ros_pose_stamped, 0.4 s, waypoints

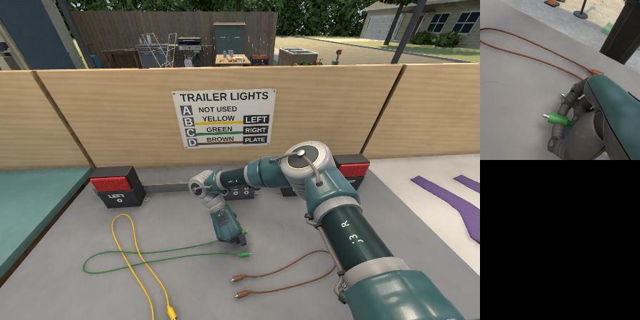R 463 -40 23, 9 -38 -92, -97 -24 0, 2, tips 18 34 106, 19 57 108, 6 45 64, -10 41 57, -22 41 52. Base. Camera 141 -8 588, 79 -6 -60, -8 -100 0
pose: {position: {x: 0.4629, y: -0.0401, z: 0.0229}, orientation: {x: 0.772, y: -0.603, z: 0.158, w: 0.124}}
gripper: {position: 0.0023}
thumb: {thumb_x: 0.0180, thumb_y: 0.0336, thumb_z: 0.1061}
index: {index_x: 0.0190, index_y: 0.0573, index_z: 0.1076}
middle: {middle_x: 0.0064, middle_y: 0.0446, middle_z: 0.0636}
ring: {ring_x: -0.0103, ring_y: 0.0415, ring_z: 0.0571}
little: {little_x: -0.0218, little_y: 0.0414, little_z: 0.0516}
base: {forward: 0.0000, left: 0.0000, turn_left: 0.000}

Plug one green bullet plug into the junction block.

pose: {position: {x: 0.4774, y: -0.0392, z: 0.0559}, orientation: {x: 0.856, y: -0.476, z: 0.176, w: 0.100}}
gripper: {position: 0.0000}
thumb: {thumb_x: 0.0181, thumb_y: 0.0375, thumb_z: 0.1040}
index: {index_x: 0.0198, index_y: 0.0518, index_z: 0.1045}
middle: {middle_x: 0.0064, middle_y: 0.0447, middle_z: 0.0634}
ring: {ring_x: -0.0103, ring_y: 0.0425, ring_z: 0.0561}
little: {little_x: -0.0216, little_y: 0.0418, little_z: 0.0513}
